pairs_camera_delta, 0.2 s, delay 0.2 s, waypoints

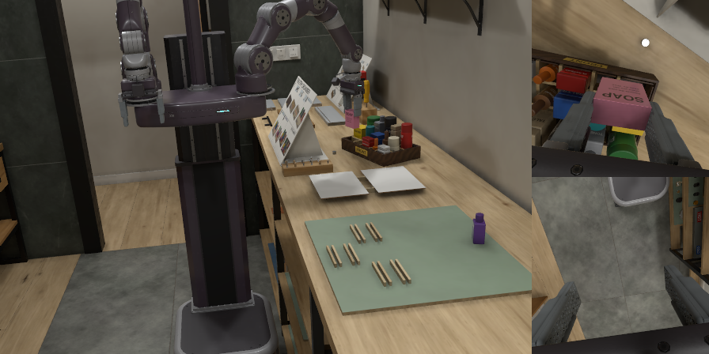R -358 -167 1665, 7 94 34, 99 -10 9, 94. L 336 -254 2198, 6 94 34, -46 -27 84, 55. Base. Camera 705, -7 -94 -34

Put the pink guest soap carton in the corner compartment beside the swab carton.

R: position x=+0 y=+0 z=+0 | L: position x=+9 y=+28 z=+47 rotation rx=+0.4 ry=+1.3 rz=-0.1 grip=-6 | base forward=-1 left=+0 turn_left=+0.0
